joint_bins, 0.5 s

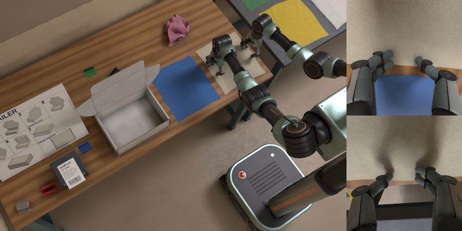R joints 41 -13 47 -9 -88 10, 612 -109 820, 0 2 -100, 100 -3 0, 43, tips 0 -31 145, 12 30 147, -12 30 147. L joints 44 -13 41 -8 -86 8, 620 104 819, 0 -1 -100, -100 3 0, 43, tips 0 31 146, 12 -29 146, -12 -29 146. Torso joints 760. Base. Camera 8 862 2476, 28 -25 -93, -54 -84 6

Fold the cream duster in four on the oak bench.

130 129 120 129 134 130 88 128 128 128 128 128 128 128 128 128 132 128 118 129 134 129 87 128 128 128 128 128 128 128 128 128 128 128 128 128
